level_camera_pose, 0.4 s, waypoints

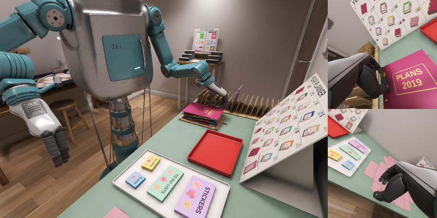R -259 264 306, 0 100 0, 73 0 -69, 33, tips 15 23 124, 21 71 125, 4 71 125. L 269 374 769, -1 100 0, -98 -1 21, 5, tips 17 -32 106, 19 -60 108, 6 -45 63. Base. Camera 427, -1 44 90, 100 2 0
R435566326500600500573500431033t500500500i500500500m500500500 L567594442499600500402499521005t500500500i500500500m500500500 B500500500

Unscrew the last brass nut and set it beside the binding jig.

L567594442500600500401500513007t500502500i500499500
